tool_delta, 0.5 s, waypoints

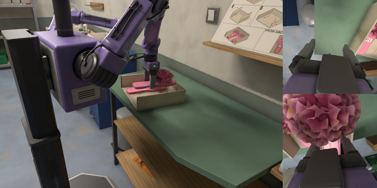R 48 408 969, 0 100 0, 34 0 -94, 72. L -104 369 1304, 16 98 8, 44 0 -90, 94. Base. Camera 1335, 1 44 90, 100 -2 0

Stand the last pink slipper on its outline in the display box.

R504501583500500498492 L500499500500501501500 B500500500
